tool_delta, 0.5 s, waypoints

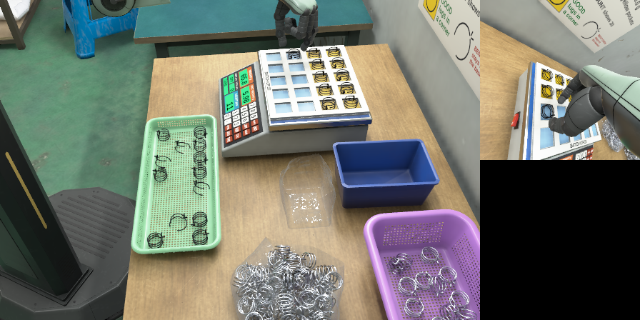R 111 660 1066, -8 98 -17, 89 0 -45, 20, tips 19 28 149, 20 84 150, 8 51 87, -13 48 79. Base. Camera 822, -3 71 70, 100 4 0

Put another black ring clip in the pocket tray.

R323481520503493510499t500499500i500499500m500501503r500500500 B500500500
